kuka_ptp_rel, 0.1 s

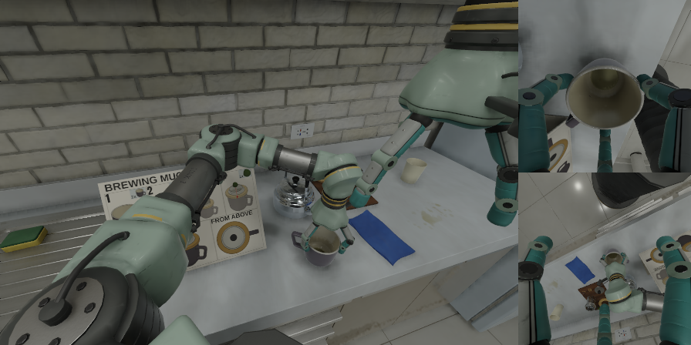R joints 136 4 -96 83 -83 116 129, 381 52 433, 0 0 -100, 0 100 0, 142, tips 0 -82 147, 71 41 147, -71 41 147. L joints 92 37 -99 102 -121 99 -48, 499 176 95, 0 1 -100, 12 -99 -1, 92, tips 0 54 147, 47 -26 147, -47 -26 147. Torso joints 422. Base. Head 41 34. Camera 94 60 595, 62 54 -57, 66 -75 0

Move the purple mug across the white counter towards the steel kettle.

L: PTP_REL {A1 -0.25, A2 0.00, A3 -0.02, A4 -0.09, A5 -0.07, A6 -0.20, A7 0.05}
L: GRIP(76.8)
L: SET_thumb({thumb_x 0.0, thumb_y 4.5, thumb_z 0.4})
L: SET_index({index_x 8.4, index_y -3.7, index_z 1.5})
L: SET_middle({middle_x -8.4, middle_y -3.7, middle_z 1.5})
